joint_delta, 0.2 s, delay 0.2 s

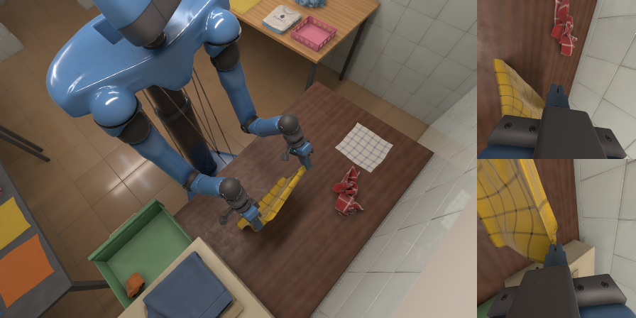R joints -15 18 124 -9 -107 -80, 568 -120 278, 57 0 -82, 82 0 57, 2. L joints -2 13 131 -1 -109 91, 543 201 278, 57 0 -82, 82 -1 57, 2. Torso joints 687. Base. Camera 686 -232 1232, -35 24 -90, 70 71 -8

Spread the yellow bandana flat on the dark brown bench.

R500492494500514502498 L500492494500514501498 T520 B500500500
